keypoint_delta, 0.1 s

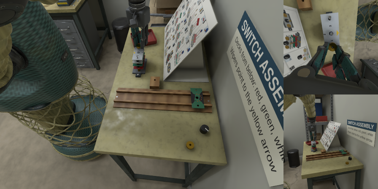R -40 417 611, -1 100 0, -87 -1 48, 22. Camera 521, -7 80 60, 100 8 0

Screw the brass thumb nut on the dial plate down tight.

R505499496483500489519501506
